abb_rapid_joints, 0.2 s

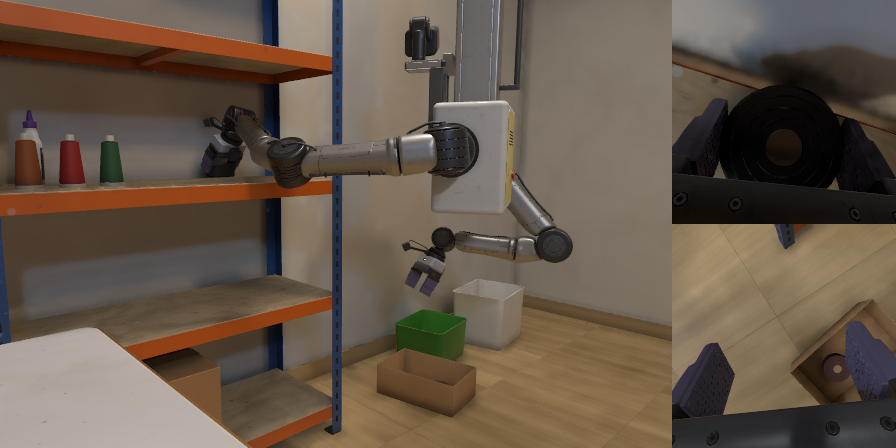R joints -47 -3 -3 142 17 -71 136, 182 -156 450, 39 33 -86, 64 -77 0, 94. L joints 83 12 -55 59 51 -79 -160, 764 80 835, 59 -19 -79, -30 -95 0, 85. Torso joints 23. Base. Camera -168 1422 871, 37 -92 -14, -93 -37 0
T_ROB_R: MoveAbsJ [-47.3,-3.4,-2.9,141.6,16.6,-71.4,136.4], vmax, fine, tool0;
T_ROB_R: g_MoveTo 94.0;
T_ROB_L: MoveAbsJ [82.5,11.6,-54.7,59.1,51.0,-78.5,-159.6], vmax, fine, tool0;
T_ROB_L: g_MoveTo 85.4;
Set_torso [23.0];
Set_base [0.0,0.0,0.0];

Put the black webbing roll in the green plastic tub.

T_ROB_R: MoveAbsJ [-47.3,-3.5,-3.0,141.6,16.5,-71.4,136.4], vmax, fine, tool0;
T_ROB_L: MoveAbsJ [82.0,16.6,-53.5,69.4,52.7,-84.3,-156.7], vmax, fine, tool0;
T_ROB_L: g_MoveTo 75.5;
Set_base [0.0,-0.1,0.0];
